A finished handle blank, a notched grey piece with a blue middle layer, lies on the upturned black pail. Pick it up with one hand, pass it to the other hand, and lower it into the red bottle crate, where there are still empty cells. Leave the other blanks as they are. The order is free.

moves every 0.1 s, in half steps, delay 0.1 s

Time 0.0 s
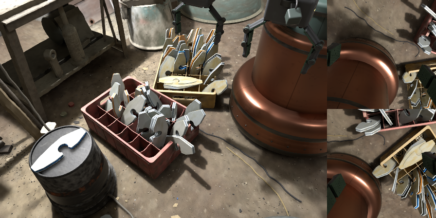C546 R521612440500600500418500557138e544513519 L566602384500600500418500557138e653530398

hold
R500498500 L500498500
Re497506504 Le500512500
Re495514507 Le501524502
Re494522510 Le501534502
Re494522510 Le501536502
R500500500e495518507 L500500500e500530500
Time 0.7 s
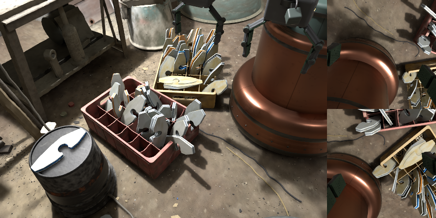C546 R521612440500600500418500558138e544515520 L566602384500600500418500557138e653533398

Le500518500
hold
hold
hold
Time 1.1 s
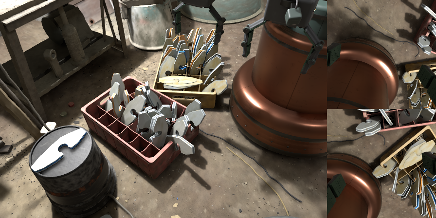C546 R521612440500600500418500557138e543517521 L566602384500600500418500557138e653537398

R484502488500500500460 L487500498502504503460
R464504477500502500460 L471500498503510510460
R436506460500502500460 L450502496507518517460
R418508448500504500460 L433502494508526523460
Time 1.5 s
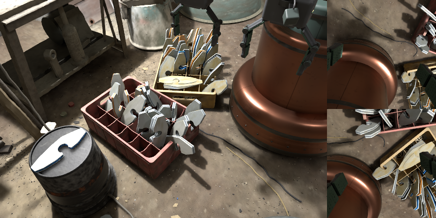C546 R518613438500600500418500558129e542517519 L563602384497600501420497560129e652537397

R403508438500504500464 L421502494510530526460
R394508431500504500500 L414502494511532528460
R389508429500504500500 L412502494512532530460
R386508429500504500500 L411502493512534530460
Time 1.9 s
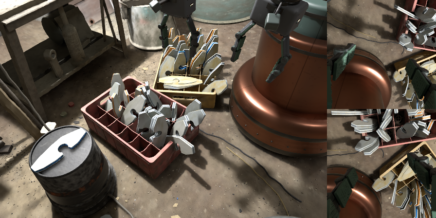C546 R503614428500600500420500560093e533520509 L551603383484598508432483572098e649536392

R388510428500504500500 L411500493511534533460
R388508428501504502500 L409500494511534533460
R388510428501504502500 L410500495511534533461
R388508428499504503500 L409500494512534530500
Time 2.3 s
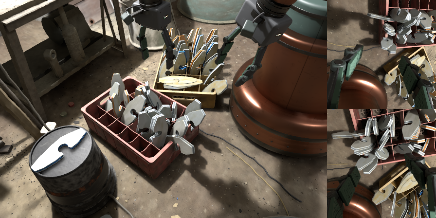C546 R485616416501600501421500561089e523522494 L536603382471594519451468581068e644534385

R388508428498504501500 L411500493512532530500
R389508429498504501500 L411500493512532530500
R395508433500504500500 L417500496512532530500
R406506438501504502500 L424500495510528526500
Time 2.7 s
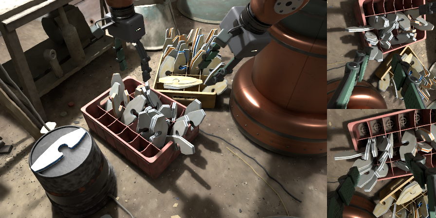C546 R467618405501600500422501563089e514521476 L522603381461586531473457586042e635530377

R425504453 L440500495507522521500
R445502464499504503500 L454500496505516518500
R468502479
L488498500
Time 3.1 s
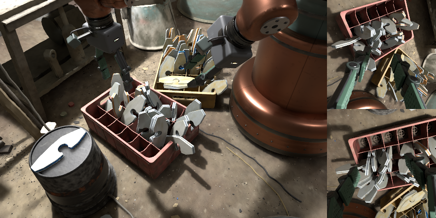C546 R455619397501600501424500565089e509517459 L512604380455580540489450586042e625525372

hold
hold
hold
hold
hold
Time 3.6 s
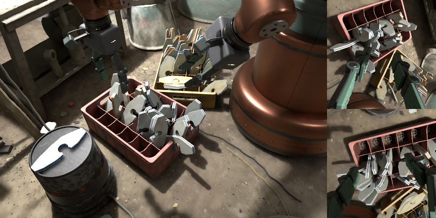C546 R453619396500600500424500565089e508517456 L511603380455579541491450586042e624524371

hold
R498498501e496506509 Le503508494
Re493512513 L500498500e505516493
R500498500e492518518 Le507524492
Re492520518 Le508528493
Re491524521 Le509534492
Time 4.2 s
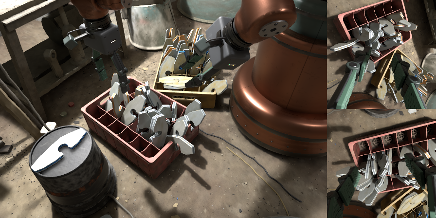C546 R453619396500600500424500565089e507518458 L511603380455579541491450586042e625526371

R500498500e489528522 Le509538492
Re489532525 Le511544491
Re489534525 Le511548491
R500496500e487538526 Le510550490
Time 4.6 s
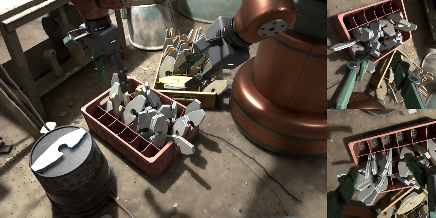C546 R453619396500600500424500565089e506522462 L511603380455579541491450586042e627532369

Re487540526 Le508554491
Re485542527 L500496500e508558489
Re482544526 Le506562490
Re481546524 Le505564488
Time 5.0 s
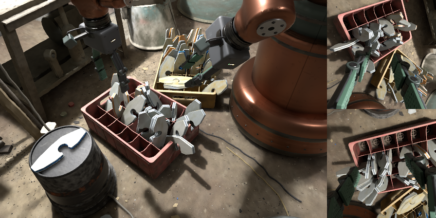C546 R453619396500600500424500565089e504528466 L511603380455579541491450586042e628540368

Re481546524 Le502564487
Re482546521 Le500564488
R500498500e481544520 Le498564488
Re481544520 Le496562489
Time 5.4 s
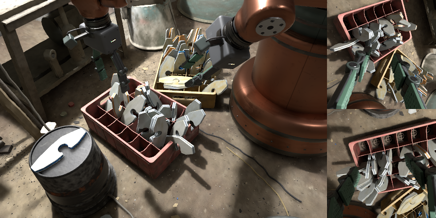C546 R453619396500600500424500565089e501536470 L511603380455579541491450586042e629551366

Re480544518 Le494562490
Re481544515 L500500500500502500500e493562488
Re481544515 Le491562489
Re480544514 Le489562488
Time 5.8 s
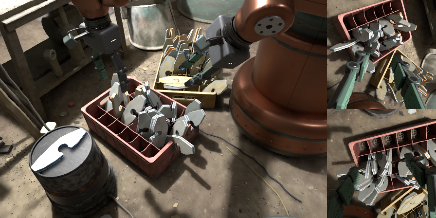C546 R453619396500600500424500565089e498543473 L511603380455579541491450586042e629561364

Re480544514 Le489562488
Re479542512 Le487562489
Re480542509 Le485562490
Re480542509 Le483560491
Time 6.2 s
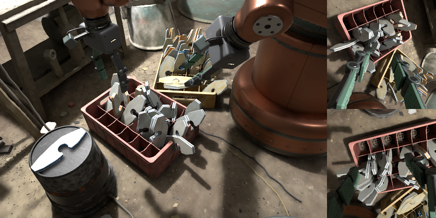C546 R453619396500600500424500565089e495550475 L511603380455579541491450586042e627571363

Re481542506 Le482560492
Re481542506 L500500500e481558490
R500500500e481540506 Le479558491
Re480540505 Le476558490
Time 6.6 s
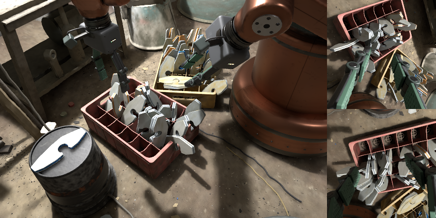C546 R453619396500600500424500565089e492557477 L511603380455579541491450586042e624581361

Re480540505 Le475558491
Re479540503 Le473558492
R500500500e480538502 Le474552494
Re484532500 L500500500e475544493
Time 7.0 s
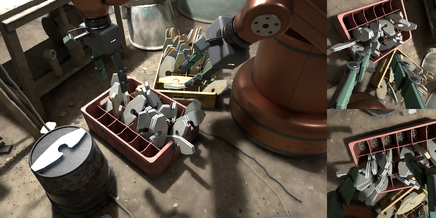C546 R453619396500600500424500565089e489563478 L511603380455579541491450586042e620590360

R500502500e487528501 Le479536496
Re488522500 Le484530495
Re490520499 L501502502e485526497
Re493516499 Le487522498
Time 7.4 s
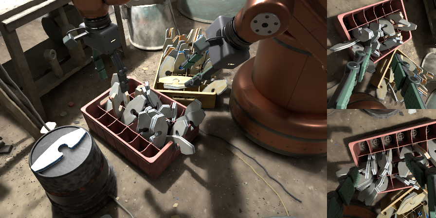C546 R453619396500600500424500565089e486568478 L511603380455579541491450586042e617597359

hold
Re495510498 L500502500e492514498
Le495510498
hold
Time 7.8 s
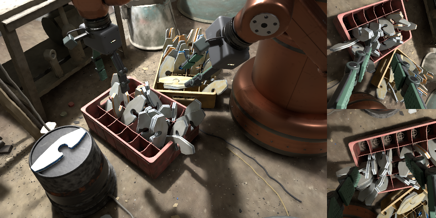C546 R453619396500600500424500565089e485570478 L511603380455579541491450586042e615600359

hold
hold
hold
R497502499
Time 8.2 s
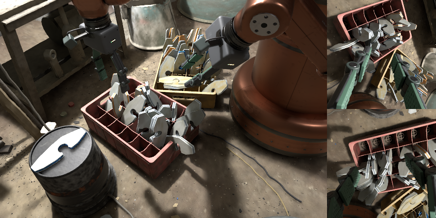C546 R453619396500600500424500565089e485571478 L511603380455579541491450586042e614600358

R482506489e482484492
R463512475e463466484
R434522457e442444466
R411530444e440454442
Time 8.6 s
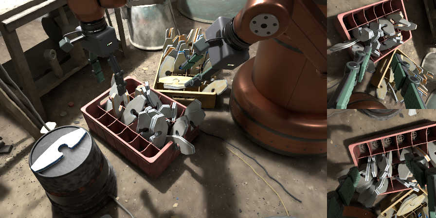C546 R450620394500600500424500565089e483569477 L511604380455579541491450586042e614601358

R395536435
R389544429
R388550428
R389556429
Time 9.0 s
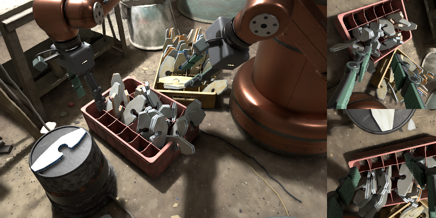C546 R434626383501600501424500565089e474564465 L511604380455579541491450586042e614601358

R395560433
R406562438
R427554452499498503500
R448544465
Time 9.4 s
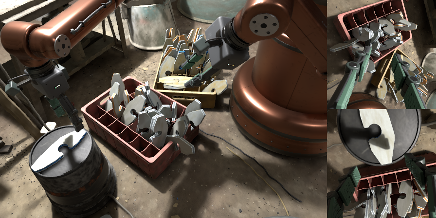C546 R417636373501600501424501565089e471564446 L511604380455579541491450586042e614601358

R470526480
hold
hold
hold
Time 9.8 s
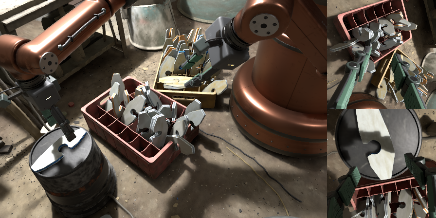C546 R412640370501600501424500564089e470564436 L511604380455579541491450586042e614601358

hold
hold
hold
R500520500
R500540500498502501500
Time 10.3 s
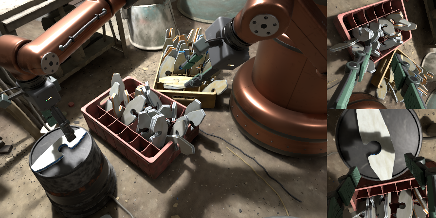C546 R412640369500600500423500564089e470565436 L511604380455579541491450586042e614601358

R500560500
R500564500498502501466
R500554500
R500542500
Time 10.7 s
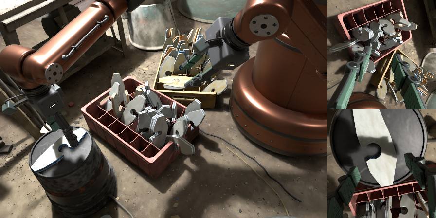C546 R412647369500600500424500565089e472567434 L511604380455579541491450586042e614601358

hold
R500510500
hold
hold
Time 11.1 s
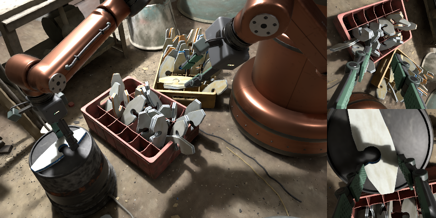C546 R411654369500600499424500565062e473569432 L511604380455579541491450586042e614601358

hold
R500500500501500502491
hold
hold
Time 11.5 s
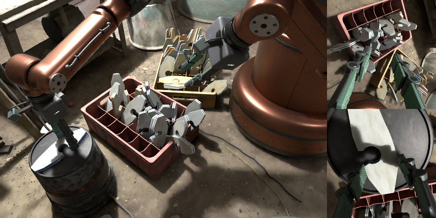C546 R412654369500600499424500565062e473569432 L511604380455579541491450586042e614601358

hold
R505478502500498500500 L494498497
R512456505496496500500 L485496494
R526426513482486505500e507508597 L475496493
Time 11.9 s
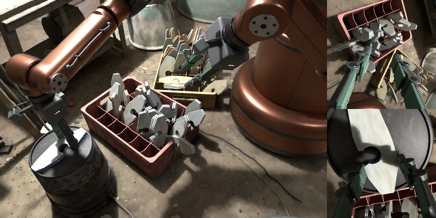C546 R412653370500600500424500565062e473569432 L510604380455579541491450586042e614601358

R541408523466476510500e522516648 L470494492
R567418538455464514500 L462496489
R590438550447460516500 L454494487
R611462559444456518500 L446494487
